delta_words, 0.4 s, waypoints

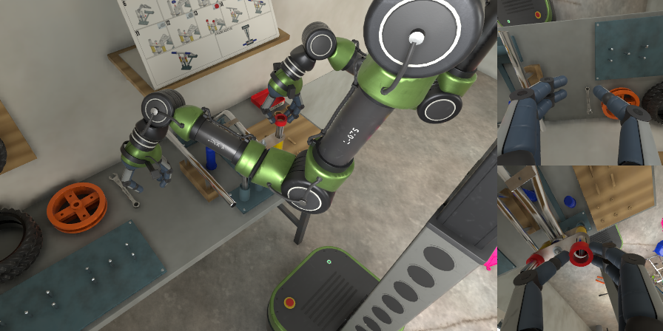R 114 674 740, 0 100 0, 95 0 32, 28, tips 0 -23 145, 12 22 147, -12 23 147. L -221 731 542, 0 100 0, -87 0 -48, 38, tips 0 28 145, 12 -27 147, -12 -27 147. Base. Camera 960, 3 77 64, 100 -4 0

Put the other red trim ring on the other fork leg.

R right 1 down 10 close 15t500509498i500493498m500493498 L right 0 open 1t500500500i500500500m500500500 B500500500
